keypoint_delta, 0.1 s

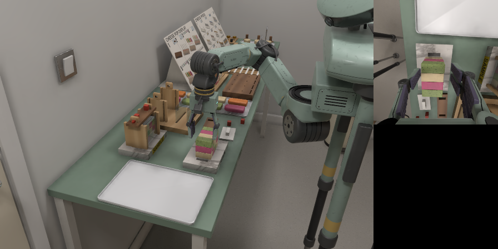R 56 577 968, 0 100 0, -96 0 29, 68. Base. Camera 694, 0 49 87, 100 0 0

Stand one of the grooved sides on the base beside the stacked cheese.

R475489537503500519496500483 B500500500
